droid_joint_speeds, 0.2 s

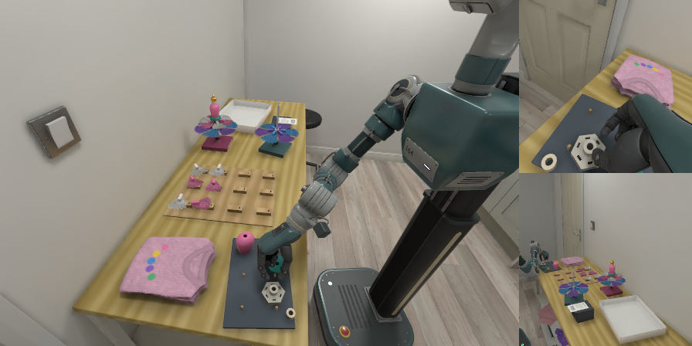R joints 32 2 -55 102 5 -81 68, 491 190 74, 0 39 -92, 100 -1 0, 9, tips 15 30 124, 15 64 125, 6 44 74, -10 40 66, -22 39 60. Torso joints 705. Base. Camera 555 507 634, -6 -80 -60, -100 5 2

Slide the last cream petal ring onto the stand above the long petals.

[-0.08, -0.05, -0.07, -0.25, -0.12, 0.25, 0.04, 0.77, 0.000, -0.030, 0.000, 0.000, 0.030, 0.000, 0.000, 0.000, 0.000, 0.000, 0.000, 0.000, 0.000, 0.000, 0.000, 0.001, 0.000, 0.000, 0.00]
